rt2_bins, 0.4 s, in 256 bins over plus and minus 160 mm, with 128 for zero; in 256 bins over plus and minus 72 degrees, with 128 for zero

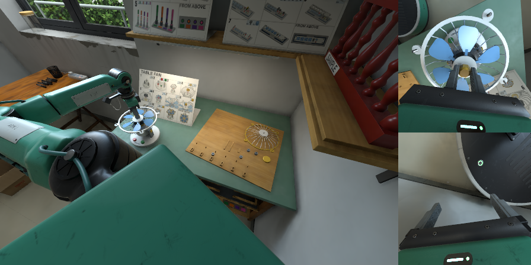R -82 -305 435, 0 1 -100, 64 77 1, 110. L 262 705 962, 0 0 -100, 13 99 0, 25. Base. Head 46 49. Camera 104 58 1473, 46 47 -75, 72 -70 0

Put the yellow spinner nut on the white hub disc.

0 128 128 128 128 128 128 0 128 128 127 128 128 128 255 128 128 128 128 128
